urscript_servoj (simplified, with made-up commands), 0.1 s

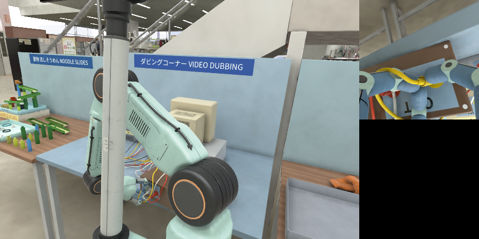R joints -77 53 117 -81 61 129, 250 348 45, 77 -24 -59, 62 51 60, 6, tips 0 -8 131, 18 5 134, -6 3 130. Torso joints 295. Base. Camera -411 -118 622, 87 40 -29, 43 -90 4
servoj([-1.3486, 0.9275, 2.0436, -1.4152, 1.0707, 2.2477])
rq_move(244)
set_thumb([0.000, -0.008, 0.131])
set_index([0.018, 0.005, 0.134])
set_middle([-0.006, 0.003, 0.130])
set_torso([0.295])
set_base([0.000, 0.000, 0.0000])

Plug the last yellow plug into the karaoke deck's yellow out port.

servoj([-1.3270, 0.9243, 2.0419, -1.4314, 1.0692, 2.2434])
rq_move(255)
set_thumb([0.000, 0.004, 0.123])
set_index([-0.005, -0.003, 0.118])
set_middle([0.007, -0.004, 0.119])
set_base([0.000, 0.000, 0.0005])
